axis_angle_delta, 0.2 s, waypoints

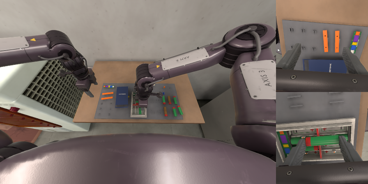R 378 -28 69, 5 0 -100, -100 2 -5, 64. L 433 270 158, 0 0 -100, 100 -2 0, 80. Base. Head 0 58. Camera 125 2 624, 53 0 -85, 0 -100 0

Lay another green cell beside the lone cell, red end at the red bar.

right position: -1.8 2.8 -0.2; rotation: 0.17 -0.91 0.38 0.4; gripper: 5.8
left position: 0.0 0.0 0.0; rotation: 0.43 -0.20 0.88 0.6
base: 0.0 0.0 0.0
